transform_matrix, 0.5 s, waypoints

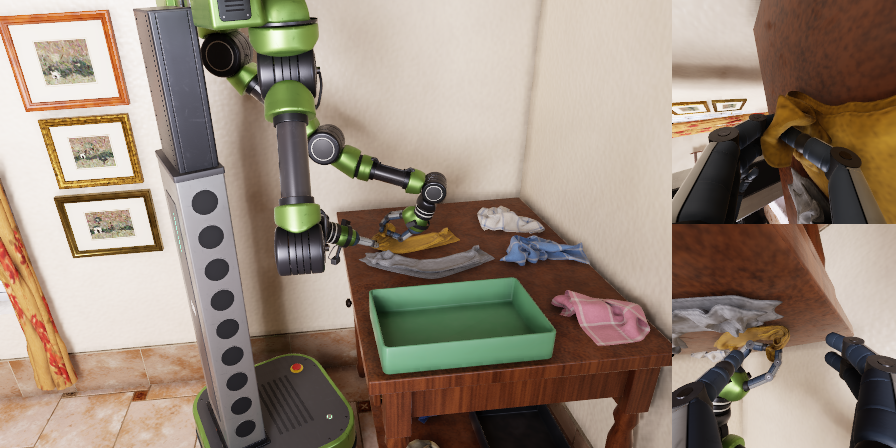R 327 -63 824, 69 45 -56, -55 84 0, 90, tips 0 -54 145, 12 53 147, -12 53 147. L 457 -9 803, -48 72 -50, 28 -42 -87, 0, tips 0 4 140, 12 -8 144, -12 -9 145. Base. Camera -327 -1252 1542, 39 81 -43, 89 -46 -5
right matrix: -0.465 -0.548 0.695 0.327 -0.308 0.836 0.454 -0.063 -0.830 -0.003 -0.558 0.824; gripper: 0.090; thumb: 0.000 -0.054 0.145; index: 0.012 0.053 0.147; middle: -0.012 0.053 0.147
left matrix: 0.834 0.276 -0.478 0.457 0.552 -0.417 0.722 -0.009 0.000 -0.866 -0.500 0.803; gripper: 0.000; thumb: 0.000 0.004 0.140; index: 0.012 -0.008 0.144; middle: -0.012 -0.009 0.145
base: 0.000 0.000 0.000

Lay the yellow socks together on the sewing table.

right index: 0.012 0.054 0.147
left matrix: 0.834 0.277 -0.478 0.456 0.552 -0.418 0.722 -0.010 0.000 -0.865 -0.501 0.802; gripper: 0.026; thumb: 0.000 0.021 0.145; index: 0.012 -0.020 0.147; middle: -0.012 -0.020 0.147
